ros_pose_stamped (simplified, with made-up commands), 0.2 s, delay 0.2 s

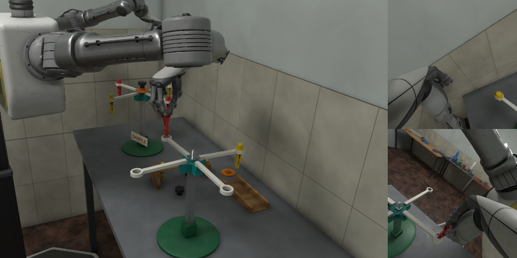R 340 -356 348, -3 -5 -100, -100 4 3, 4, tips 17 39 133, 26 59 135, 6 59 135, -11 47 60. L 659 231 431, 0 0 -100, -100 0 0, 104, tips 9 10 133, 25 -112 135, 7 -113 135, -11 -113 131. Base. Camera -200 -1175 705, 57 72 -39, 80 -60 5
right_pose: {position: {x: 0.3395, y: -0.3558, z: 0.3479}, orientation: {x: 0.691, y: -0.722, z: 0.008, w: 0.030}}
right_gripper: {position: 0.0039}
right_thumb: {thumb_x: 0.0167, thumb_y: 0.0389, thumb_z: 0.1335}
right_index: {index_x: 0.0256, index_y: 0.0589, index_z: 0.1352}
right_middle: {middle_x: 0.0061, middle_y: 0.0592, middle_z: 0.1349}
right_ring: {ring_x: -0.0107, ring_y: 0.0471, ring_z: 0.0601}
left_pose: {position: {x: 0.6591, y: 0.2306, z: 0.4315}, orientation: {x: 0.707, y: -0.707, z: -0.001, w: 0.001}}
left_gripper: {position: 0.1037}
left_thumb: {thumb_x: 0.0088, thumb_y: 0.0099, thumb_z: 0.1331}
left_index: {index_x: 0.0249, index_y: -0.1125, index_z: 0.1348}
left_middle: {middle_x: 0.0065, middle_y: -0.1126, middle_z: 0.1353}
left_ring: {ring_x: -0.0114, ring_y: -0.1132, ring_z: 0.1313}
base: {forward: 0.0000, left: 0.0000, turn_left: 0.000}

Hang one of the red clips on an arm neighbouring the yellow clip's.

right_pose: {position: {x: 0.3403, y: -0.3581, z: 0.3065}, orientation: {x: 0.692, y: -0.721, z: 0.001, w: 0.030}}
right_gripper: {position: 0.0000}
right_thumb: {thumb_x: 0.0147, thumb_y: 0.0499, thumb_z: 0.1303}
right_index: {index_x: 0.0238, index_y: 0.0525, index_z: 0.1326}
right_middle: {middle_x: 0.0068, middle_y: 0.0546, middle_z: 0.1332}
right_ring: {ring_x: -0.0106, ring_y: 0.0465, ring_z: 0.0604}
left_pose: {position: {x: 0.6585, y: 0.2302, z: 0.4319}, orientation: {x: 0.707, y: -0.707, z: -0.001, w: 0.001}}
base: {forward: 0.0000, left: -0.0002, turn_left: 0.000}
